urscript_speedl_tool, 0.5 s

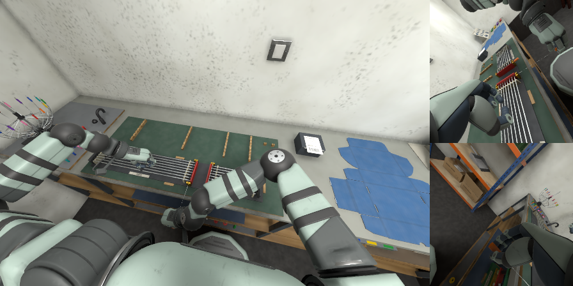R -160 644 97, 0 100 -1, -97 0 24, 8, tips 12 28 105, 20 48 106, 5 49 106, -8 35 50. L -281 536 293, 1 100 -1, -98 1 -21, 3, tips 14 -28 91, 15 -51 92, 5 -37 62, -8 -34 55. Base. Head 12 52. Camera 692, 0 79 62, 100 0 0

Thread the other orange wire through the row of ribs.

speedl(in_tool([-0.015, -0.001, 0.000, -0.01, 0.01, -0.02]), a=5) # right
rq_move(255) # right
set_thumb([0.000, 0.000, 0.000]) # right
set_index([0.000, 0.000, 0.000]) # right
set_middle([0.000, 0.000, 0.000]) # right
set_ring([0.000, 0.000, 0.000]) # right
speedl(in_tool([0.000, 0.000, 0.000, 0.00, 0.00, 0.00]), a=5) # left
rq_move(245) # left
set_thumb([0.000, 0.000, 0.000]) # left
set_index([0.000, 0.000, 0.000]) # left
set_middle([0.000, 0.000, 0.000]) # left
set_ring([0.000, 0.000, 0.000]) # left
set_base([0.000, 0.000, 0.000])
set_head([0.00, 0.00])
